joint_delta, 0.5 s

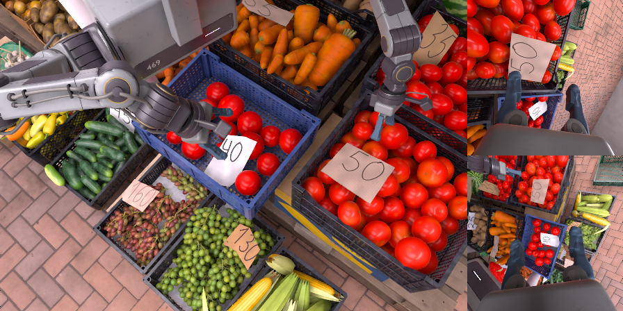R joints 143 42 66 124 42 -27 145, 341 -64 934, 20 53 -83, 72 -65 -24, 72. L joints 94 66 62 88 40 -9 133, 444 350 661, 35 -27 -90, 24 -90 36, 72. Torso joints 550. Base. Camera 698 -223 1671, -38 18 -91, 56 83 -6

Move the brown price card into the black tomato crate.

L506498500501512501503500
